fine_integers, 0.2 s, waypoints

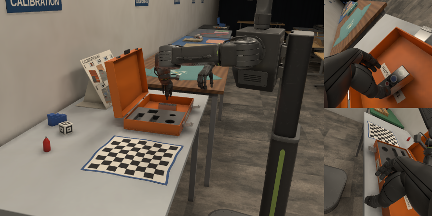R 318 -243 955, -24 8 -97, 31 95 0, 48, tips 13 9 104, 18 70 105, 4 70 105, -10 70 102, -24 72 92. L 511 -150 894, 0 0 -100, -16 99 0, 46, tips 13 -10 105, 18 -69 106, 3 -69 105, -10 -69 102, -23 -70 92. Base. Camera -118 1409 1402, 37 -87 -32, -91 -40 4
31845,-24259,95515,-4521,-28561,-606,4826,1296,881,10427,1776,6982,10533,361,6952,10466,-1045,7045,10198,-2353,7238,9204,51138,-14969,89449,2456,-31309,-37,4552,1293,-1048,10486,1761,-6867,10558,343,-6851,10517,-1041,-6889,10217,-2313,-6984,9165,0,0,0

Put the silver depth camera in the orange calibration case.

31947,-24247,95534,-4507,-28585,-576,4826,1299,914,10426,1773,6915,10533,363,6918,10470,-1043,7011,10199,-2343,7184,9205,51036,-15054,85857,2439,-31316,-37,4081,1293,-1548,10486,1761,-6567,10558,342,-6729,10515,-1041,-6389,10217,-2313,-6484,9165,-6,-67,-11
